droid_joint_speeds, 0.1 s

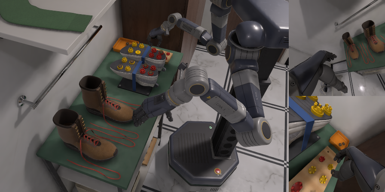R joints -36 -5 76 96 22 -62 -31, 391 -409 67, 0 -1 -100, 98 -21 0, 30, tips 15 24 124, 24 69 126, 7 69 125, -10 40 66, -21 39 60. L joints 89 70 -51 105 75 -95 3, 403 441 411, 0 0 -100, -100 0 0, 96, tips 15 12 123, 21 -106 124, 4 -106 125, -13 -107 122, -28 -104 102. Torso joints 709. Base. Camera 426 972 1144, 1 -65 -76, -100 -3 1

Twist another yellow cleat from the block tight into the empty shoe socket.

[0.01, -0.02, -0.02, 0.01, 0.02, 0.00, 0.01, 0.69, 0.000, 0.000, 0.000, 0.000, 0.000, 0.000, 0.000, 0.000, 0.000, 0.000, 0.000, 0.000, 0.000, 0.000, 0.000, 0.00, 0.00, 0.00, 0.01, 0.00, 0.00, 0.01, 0.00, 0.000, 0.000, 0.000, 0.000, 0.000, 0.000, 0.000, 0.000, 0.000, 0.000, 0.000, 0.000, 0.000, 0.000, 0.000, 0.000, 0.000, 0.000, 0.00]
